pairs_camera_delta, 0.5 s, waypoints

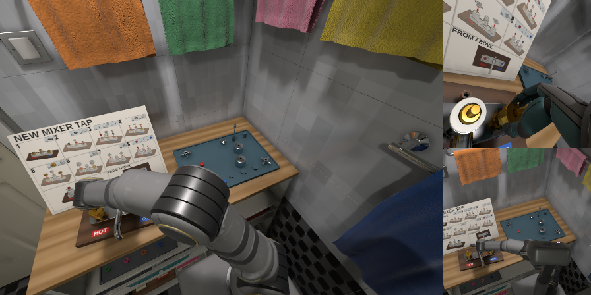R -273 173 616, -1 72 69, 41 -63 66, 35, tips 12 15 105, 20 63 106, 4 62 106. Base. Camera 623, 0 -72 -69

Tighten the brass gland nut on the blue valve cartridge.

position x=+0 y=+1 z=-1 rotation rx=-0.1 ry=-42.5 rz=-41.0 grip=+8 thumb thumb_x=+0 thumb_y=-4 thumb_z=-1 index index_x=+0 index_y=+4 index_z=-1 middle middle_x=+1 middle_y=+4 middle_z=-1 | base forward=+0 left=+0 turn_left=+0.0
